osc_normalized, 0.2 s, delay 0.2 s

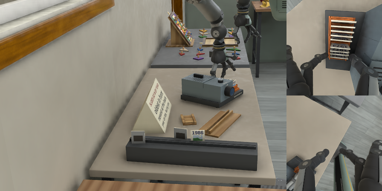R 350 -412 192, 0 0 -100, -72 -70 0, 27, tips 0 -23 145, 23 99 132, 0 21 147, -23 103 129. L 378 -51 82, -1 -7 -100, 28 96 -7, 57, tips 0 51 146, 23 -103 128, 0 -23 146, -23 -103 128. Base. Camera -138 1845 702, 42 -84 -34, -90 -43 -6

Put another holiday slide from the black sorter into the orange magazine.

[0.000, 0.000, 0.000, 0.000, 0.000, 0.000, 0.57, 0.000, 0.000, 0.000, 0.000, 0.000, 0.000, 0.000, 0.000, 0.000, 0.000, 0.000, 0.000, 0.001, 0.002, 0.033, 0.000, 0.000, 0.000, 0.10, 0.000, 0.000, 0.000, 0.000, 0.000, 0.000, 0.000, 0.000, 0.000, 0.000, 0.000, 0.000, 0.000, 0.000, 0.000]
